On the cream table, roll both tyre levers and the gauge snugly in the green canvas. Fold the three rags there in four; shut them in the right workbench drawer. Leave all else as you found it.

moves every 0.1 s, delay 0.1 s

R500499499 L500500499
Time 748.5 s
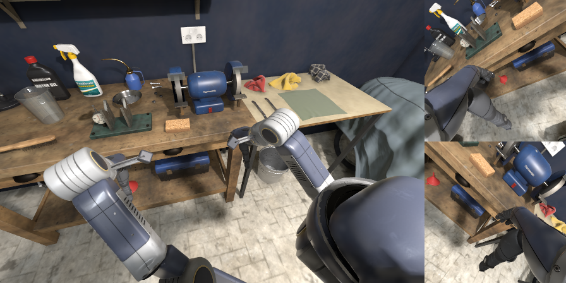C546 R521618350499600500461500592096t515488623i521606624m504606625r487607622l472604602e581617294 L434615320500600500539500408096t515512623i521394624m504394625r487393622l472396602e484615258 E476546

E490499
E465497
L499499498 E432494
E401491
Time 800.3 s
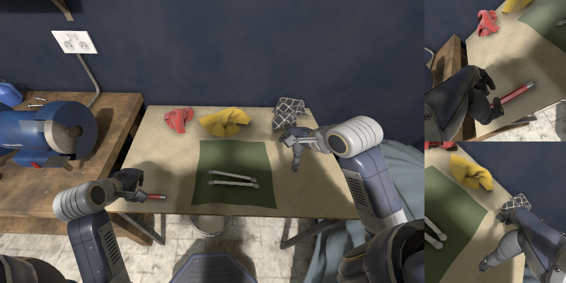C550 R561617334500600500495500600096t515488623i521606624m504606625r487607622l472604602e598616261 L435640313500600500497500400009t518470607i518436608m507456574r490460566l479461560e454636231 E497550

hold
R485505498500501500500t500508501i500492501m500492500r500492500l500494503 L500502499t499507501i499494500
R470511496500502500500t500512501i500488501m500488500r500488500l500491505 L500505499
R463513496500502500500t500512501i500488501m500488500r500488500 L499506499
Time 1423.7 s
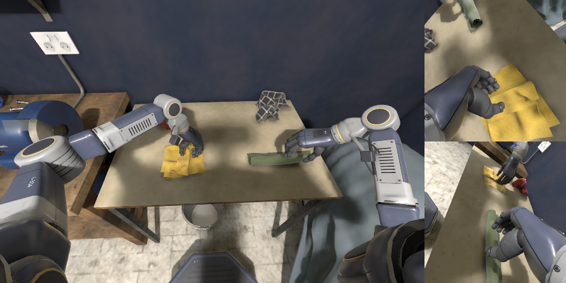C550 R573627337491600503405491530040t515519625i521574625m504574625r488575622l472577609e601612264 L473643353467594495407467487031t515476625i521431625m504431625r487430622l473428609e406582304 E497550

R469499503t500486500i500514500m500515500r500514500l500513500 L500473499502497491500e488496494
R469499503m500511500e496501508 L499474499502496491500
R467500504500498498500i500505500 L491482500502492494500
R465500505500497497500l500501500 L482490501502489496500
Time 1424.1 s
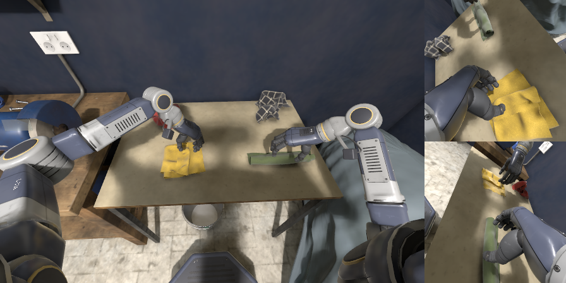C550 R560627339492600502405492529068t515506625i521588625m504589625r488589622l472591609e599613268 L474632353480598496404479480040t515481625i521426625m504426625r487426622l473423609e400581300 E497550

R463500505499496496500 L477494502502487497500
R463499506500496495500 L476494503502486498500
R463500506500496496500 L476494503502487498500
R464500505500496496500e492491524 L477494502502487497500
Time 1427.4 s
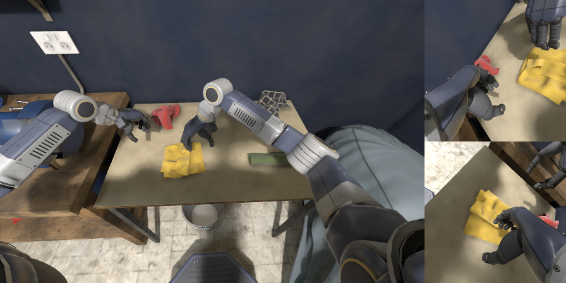C550 R481631352526597500403526499070t515504625i521589626m504589625r488590622l472591609e556591315 L430621360500600500454500411040t515481625i521426625m504426625r487425622l473423609e378583271 E497550

R469508496500496496500
R470508496500496496500
R470508496501496496500e465488502
R472508497501497496500
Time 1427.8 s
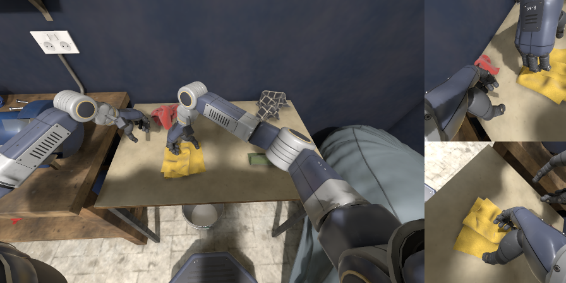C550 R468635351532595502406532493070t515504625i521589626m504589625r488590622l472591609e541588317 L430621360500600500454500411040t515481625i521426625m504426625r487425622l473423609e378583271 E497550

R484511498501498498500
R496515498
R503517499
R505516500
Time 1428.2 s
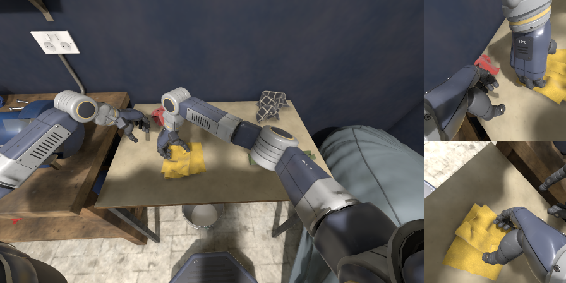C550 R463641351534594503406534492070t515504625i521589626m504589625r488590622l472591609e536588316 L430621360500600500454500411040t515481625i521426625m504426625r487425622l473423609e378583271 E497550

R510510500
R515503500
R518500500
R519499500
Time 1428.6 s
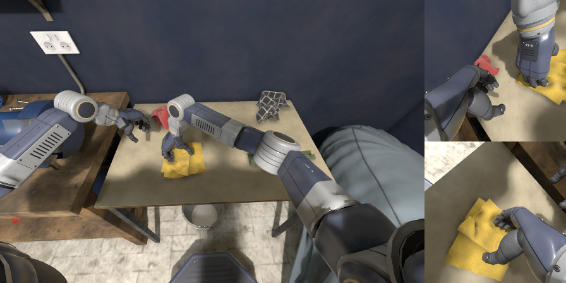C550 R469644351534594503406534492070t515504625i521589626m504589625r488590622l472591609e541591315 L430621360500600500454500411040t515481625i521426625m504426625r487425622l473423609e378583271 E497550

R518499499
R518500500
R519500501
R520499501e515500501
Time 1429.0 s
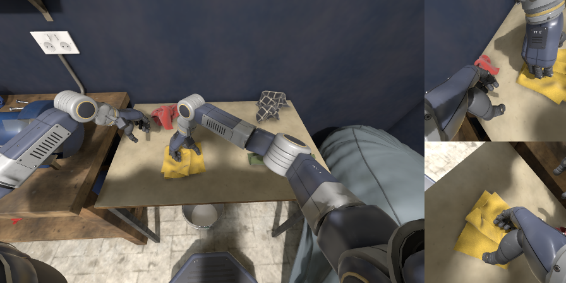C550 R475644351534594503406534492070t515504625i521589626m504589625r488590622l472591609e548594315 L430621360500600500454500411040t515481625i521426625m504426625r487425622l473423609e378583271 E497550

R520499501
R520499501
R519499500
R518499500
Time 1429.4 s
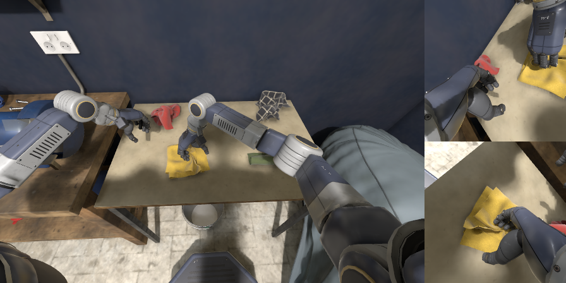C550 R484644352534594503406534492070t515504625i521590626m504589625r488590622l472591609e555594314 L430621360500600500454500411040t515481625i521426625m504426625r487425622l473423609e378583271 E497550

R512499500
hold
hold
hold
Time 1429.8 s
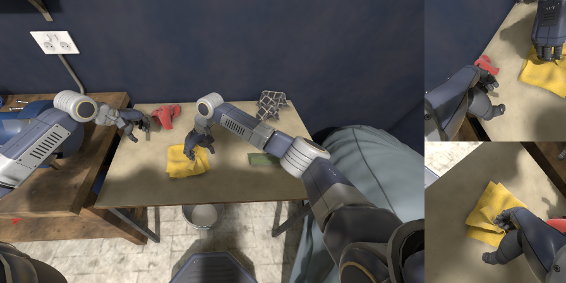C550 R487644352534594503406534492070t515504625i521590626m504589625r488590622l472591609e557595313 L430621360500600500454500411040t515481625i521426625m504426625r487425622l473423609e378583271 E497550

R502500500
R509500500
R516500501
R520500501
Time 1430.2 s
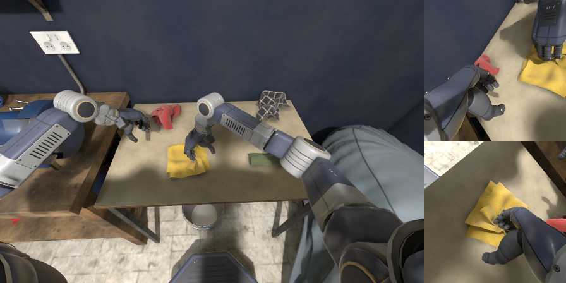C550 R491644353534594503406534492070t515504625i521590626m504589625r488590622l472591609e560595313 L430621360500600500454500411040t515481625i521426625m504426625r487425622l473423609e378583271 E497550

R520500501
R519500501500500499500
R519499501
R515493500e510495500
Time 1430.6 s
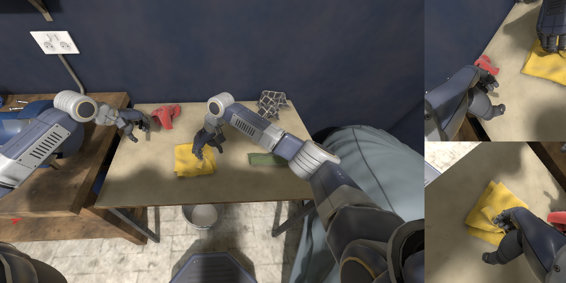C550 R499644354534594503406535492070t515504625i521590626m504589625r488590622l472591609e565597311 L430621360500600500454500411040t515481625i521426625m504426625r487425622l473423609e378583271 E497550

R511485500
R510481500
R508482499
R506489499
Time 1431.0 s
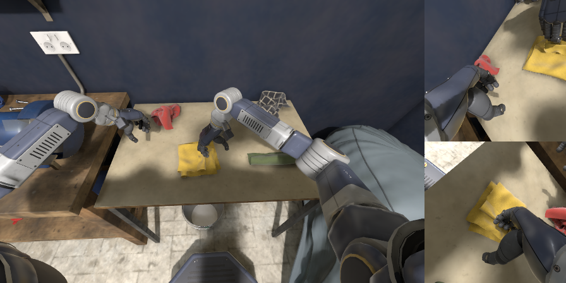C550 R503637354535594503407535492070t515504625i521590626m504589625r488590622l472591609e568594311 L430621360500600500454500411040t515481625i521426625m504426625r487425622l473423609e378583271 E497550

hold
hold
hold
R499499500
R493498505
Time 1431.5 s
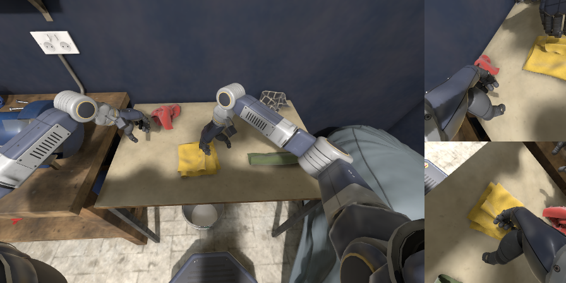C550 R503636354535594503407535492070t515504625i521590626m504589625r488590622l472591609e569593312 L430621360500600500454500411040t515481625i521426625m504426625r487425622l473423609e378583271 E497550

R486496511
R482496514
R482496515500500501500
R482496514
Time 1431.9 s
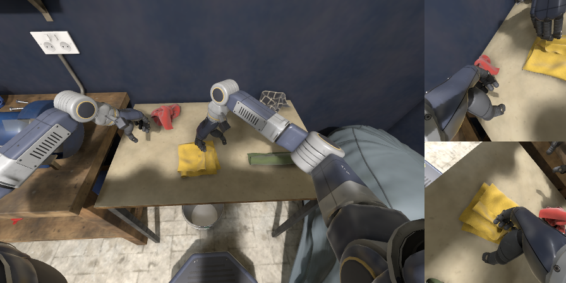C550 R496635360534594502406534492070t515504625i521590626m504589625r488590622l472591609e560590315 L430621360500600500454500411040t515481625i521426625m504426625r487425622l473423609e378583271 E497550

R484497514
R490503513
R495509513
R497512513
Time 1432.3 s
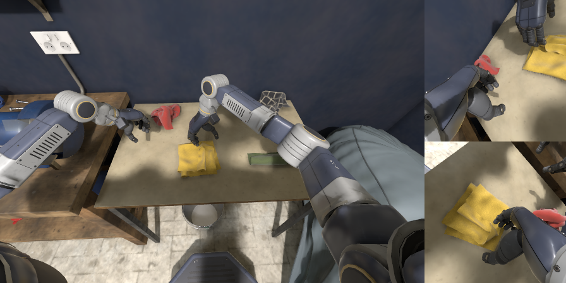C550 R491636366534594502406534492070t515504625i521590626m504589625r488590622l472591609e552587317 L430621360500600500454500411040t515481625i521426625m504426625r487425622l473423609e378583271 E497550

R498512512
R501511507
R505509502
R507508499
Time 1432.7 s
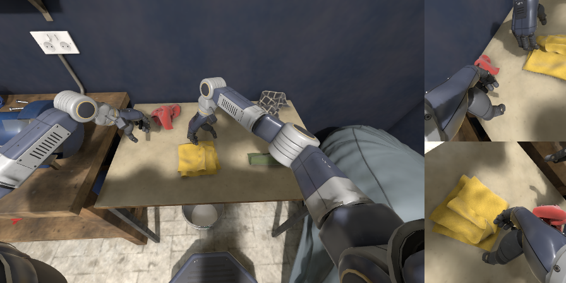C550 R491641370534594502406534492070t515504625i521590626m504589625r488590622l472591609e549587317 L430621360500600500454500411040t515481625i521426625m504426625r487425622l473423609e378583271 E497550

R508508499
R512505498
R516501495e515502499
R513500490
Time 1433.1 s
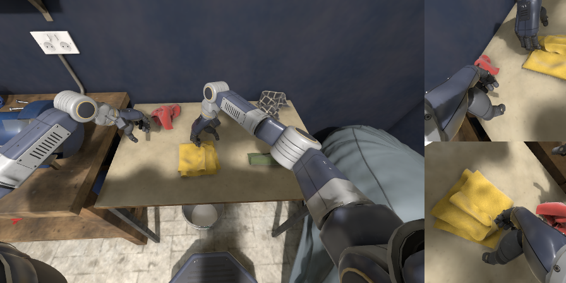C550 R496644369534594503406534492070t515504625i521590626m504589625r488590622l472591609e553589316 L430621360500600500454500411040t515481625i521426625m504426625r487425622l473423609e378583271 E497550

R509500486
R507500483
R506499484
R506499484
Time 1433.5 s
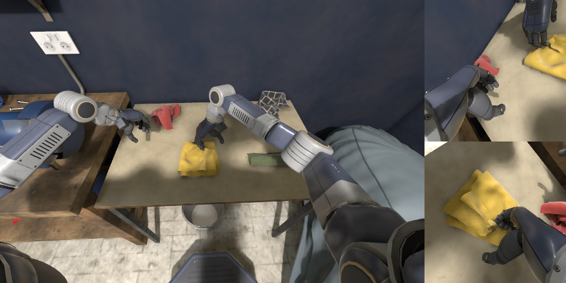C550 R498644364534594503406534492070t515504625i521590626m504589625r488590622l472591609e560593314 L430621360500600500454500411040t515481625i521426625m504426625r487425622l473423609e378583271 E497550

R506499484
R507500483
R507500482
R506499482
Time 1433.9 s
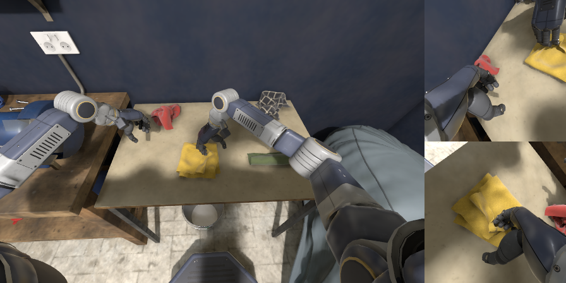C550 R501644357534594503406534492070t515504625i521590626m504589625r488590622l472591609e566596311 L430621360500600500454500411040t515481625i521426625m504426625r487425622l473423609e378583271 E497550

R505500482
R506500483e511504495
R506500483
R506499484
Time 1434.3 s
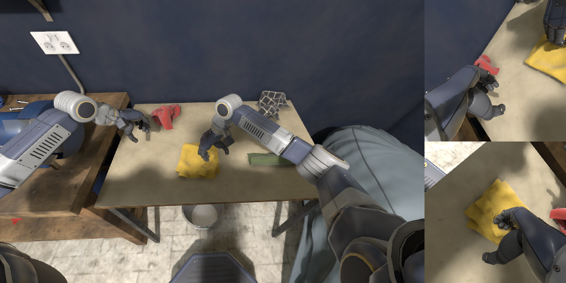C550 R503644350534594503406534492070t515504625i521590626m504589625r488590622l472591609e571599308 L430621360500600500454500411040t515481625i521426625m504426625r487425622l473423609e378583271 E497550

R506499485
R507499486
R506500486
R506500487
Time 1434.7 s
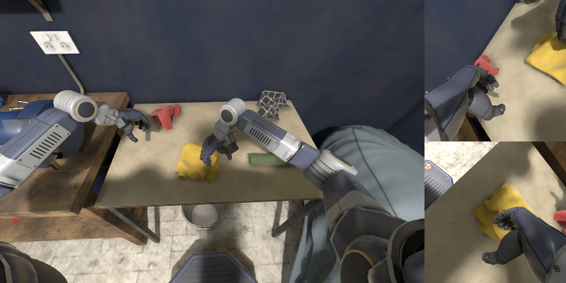C550 R505644343534594503406534492070t515504625i521590626m504589625r488590622l472591609e574601305 L430621360500600500454500411040t515481625i521426625m504426625r487425622l473423609e378583271 E497550

R507498487
R509492490
R511485493
R512482494
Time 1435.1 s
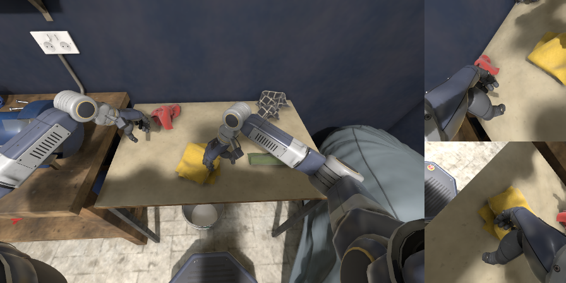C550 R508642339534594503406534492070t515504625i521590626m504589625r488590622l472591609e578602303 L430621360500600500454500411040t515481625i521426625m504426625r487425622l473423609e378583271 E497550

R511483494
R507489496
hold
hold
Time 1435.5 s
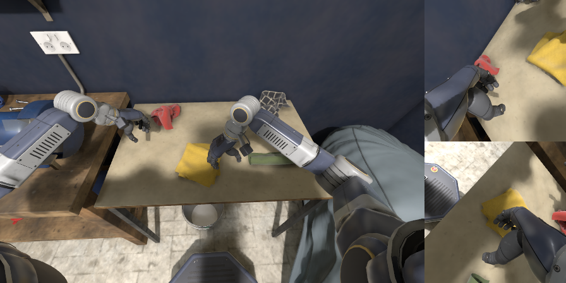C550 R511636337534594503406534492070t515504625i521590626m504589625r488590622l472591609e580601302 L430621360500600500454500411040t515481625i521426625m504426625r487425622l473423609e377583271 E497550

hold
R496499504499500506500t500491500i500509500m500509500r500509500l500508497
R492498509499500513500t500490500i500510500m500510500r500510500e502505495
R491497510499501515500l500508497
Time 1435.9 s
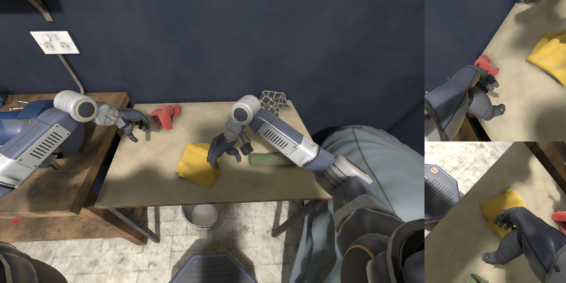C550 R509636340525597502404525492084t515497625i521597626m504596625r488597622l472595607e580602301 L430621360500600500454500411040t515481625i521426625m504426625r487425622l473423609e378583271 E497550

R491498509498500515500
R490498509498500515500
R490498510499500515500
R490499510499500516500
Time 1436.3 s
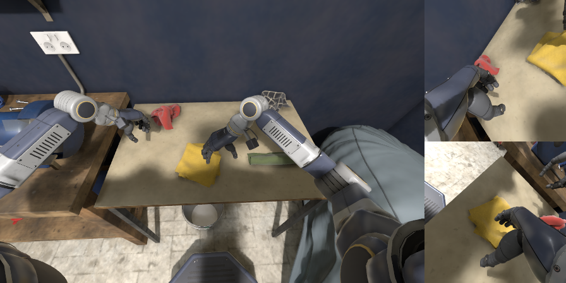C550 R505635344505600500400505492090t515494625i521600626m504599625r488599622l472599605e579606298 L430621360500600500454500411040t515481625i521426625m504426625r487425622l473423609e378583271 E497550

R490499509499500516500
R490498509499500515500
R490499510499500515500
R490499510498500515500
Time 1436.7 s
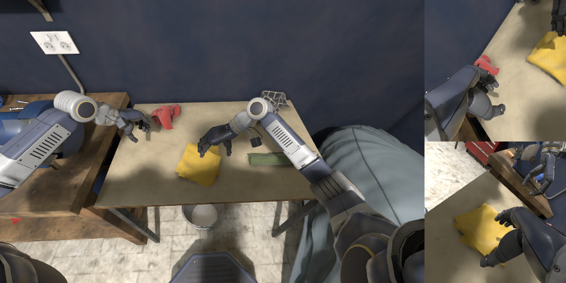C550 R498634349479598498403479492090t515494625i521600626m504599625r488599622l472599605e577611296 L430621360500600500454500411040t515481625i521426625m504426625r487425622l473423609e377583271 E497550

R491500509499500514500
R495503507500500509500
R498506505
R500507505
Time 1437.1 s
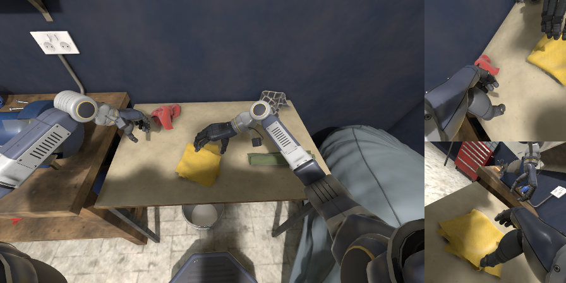C550 R495635352466594497406466492090t515494625i521600626m504599625r488599622l472599605e574613295 L430621360500600500454500411040t515481625i521426625m504426625r487425622l473423609e378583271 E497550

R500507504
R501504502
R501501500
hold
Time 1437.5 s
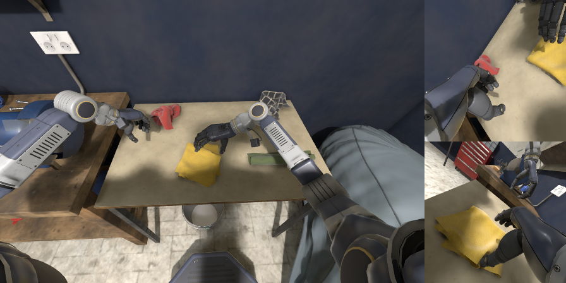C550 R495638354466594497406466492090t515494625i521600626m504599625r488599622l472599605e573613296 L430621360500600500454500411040t515481625i521426625m504426625r487425622l473423609e378583271 E497550

hold
R514495502500500499500t500508500i500492500m500495500r500492500l500497502e508494502 L518503498500499500500
R527490504500500498500t500510500i500490500r500490500l500494503 L535506497
R532488505500500497500t500504500i500496500m500495500r500496500l500492503 L542507497499499501500
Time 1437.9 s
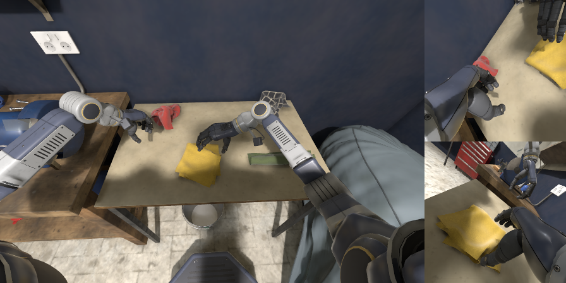C550 R503635355468595497406468492075t515502625i521591626m504595625r488591622l472595607e576611296 L439623359500600500455500411040t515481625i521426625m504426625r487425622l473423609e379584274 E497550

R532488505500500497500t500503499i500497499m500495500r500497500l500495502 L542508497e513500523
R532488505500500497500t500499500i500501500m500499500 L541508497499499501500e514499524
R531488505500500497500t500506500i500497500m500499500 L540508497499499500500e516501524
R530488505500500497500t500501500i500499500m500497500 L540508497499499500500e518502524
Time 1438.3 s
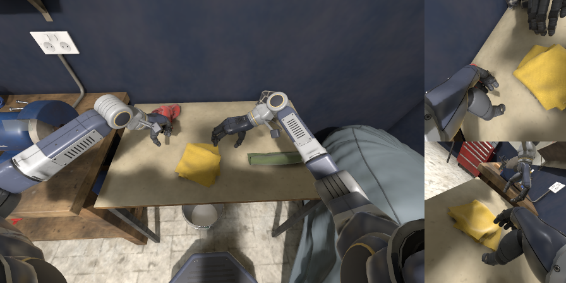C550 R515631357472596497404472492074t515503625i521591625m504592625r488590622l472592608e581608296 L455626358499600498457498410040t515481625i521426625m504426625r487425622l473423609e385584284 E497550

R530489506501500497500t500507500i500495500m500497500 L540507496499499500500
R526493506501500497500t500513500i500492500m500496500 L539508496
R521496505500500497500t500499500i500501500m500499500 L538509496
R518497505500500497500i500503500 L538509496e524503521
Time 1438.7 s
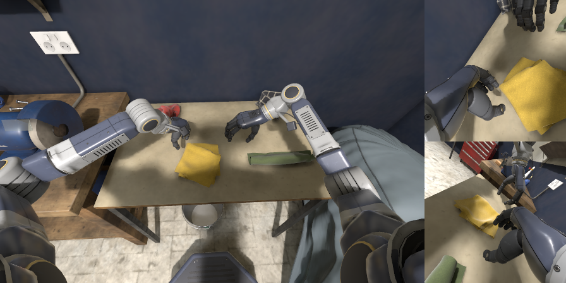C550 R527628360476597498403476492062t515511625i521586626m504589625r488590622l472592608e585604297 L474630357499600497457496410040t515481625i521426625m504426625r487425622l473423609e394586293 E497550

R519498506500500497500 L539508496e526502521
R519498506500500497500 L539508496e528503520
R519498506500500497500 L538509495e528504518
R519498506501500497500t500499500 L538509495e528504516
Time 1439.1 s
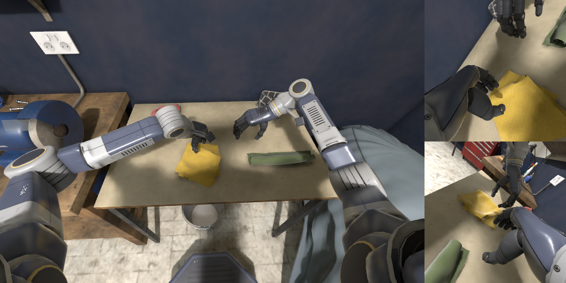C550 R535627363480598498402480492069t515505625i521589625m504589625r488590622l472592608e587600298 L489634355499600497457496410040t515481625i521426625m504426625r487425622l473423609e405587302 E497550

R517497505501500497500 L536509496
R510498502 L524510497
L511512499
R499499499 L505513499
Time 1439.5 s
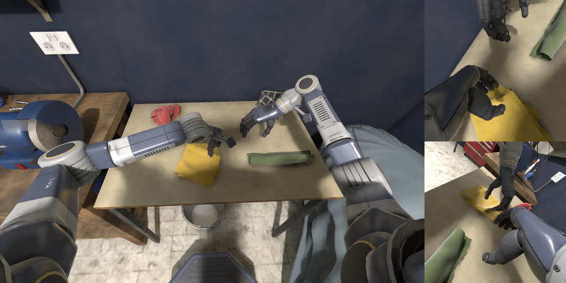C550 R540627365482598499402482492069t515504625i521589625m504589625r488590622l472592608e587598299 L500639354498600497457496410040t515481625i521426625m504426625r487425622l473423609e414589305 E497550

L503512499
L502508499
hold
hold
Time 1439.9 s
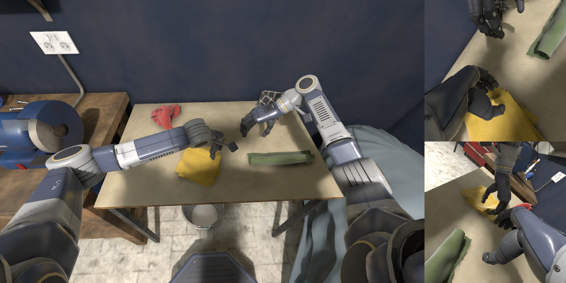C550 R540627365483598499402483492069t515504625i521589625m504589625r488590622l472592608e588598299 L501642354499600497457497410040t515481625i521426625m504426625r487425622l473423609e416591305 E497550

hold
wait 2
R498499498 L498499499
hold
hold
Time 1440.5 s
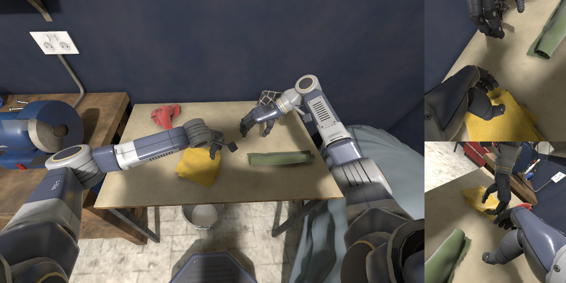C550 R539627365483598499402483492069t515504625i521589625m504589625r488590622l472592608e588598299 L501642354499600497457497410040t515481625i521426625m504426625r487425622l473423609e415591305 E497550

R499499499
hold
L499500499
L499506500
L499512501
L499514501e502502500
